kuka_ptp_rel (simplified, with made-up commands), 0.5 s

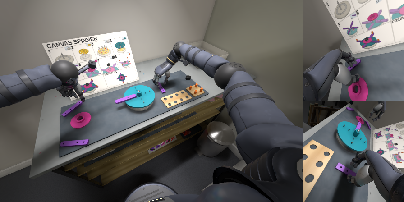R joints 85 34 -88 42 125 -83 -88, 643 -266 901, 0 -1 -100, -5 100 -1, 31, tips 15 24 124, 24 70 125, 6 70 126, -10 40 66, -21 40 59. L joints 96 35 -97 96 57 -89 97, 615 185 952, 0 0 -100, -82 -57 0, 31, tips 15 -24 124, 24 -69 125, 7 -70 125, -10 -41 66, -21 -39 59. Torso joints 645. Base. Camera 125 -25 1355, 64 -22 -74, -32 -95 0

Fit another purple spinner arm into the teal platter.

R: PTP_REL {A1 -0.51, A2 -0.09, A3 -0.01, A4 -0.21, A5 -0.01, A6 0.36, A7 -0.41}
R: GRIP(31.0)
L: PTP_REL {A1 -4.37, A2 6.02, A3 -1.11, A4 -4.10, A5 -3.40, A6 3.98, A7 0.45}
SET_torso({t1 5.4})
